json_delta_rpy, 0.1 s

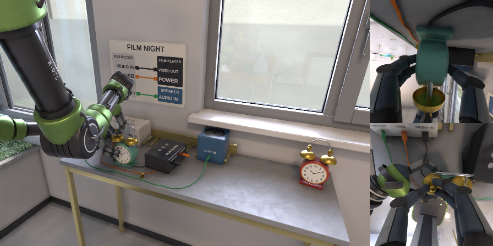R 533 79 156, 24 9 -97, 32 -95 0, 5, tips 0 -11 145, 12 10 146, -12 11 147. L 538 64 66, 16 -90 -41, 98 18 0, 44, tips 0 31 145, 12 -30 146, -12 -30 146. Base. Camera -94 -657 578, 78 49 -38, 54 -84 2

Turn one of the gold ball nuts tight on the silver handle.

{"right": {"position": {"x": 0.7, "y": 0.4, "z": 0.6}, "rotation": {"roll": 0.3, "pitch": 0.0, "yaw": -10.8}, "grip": 0.00}, "left": {"grip": 0.23}}
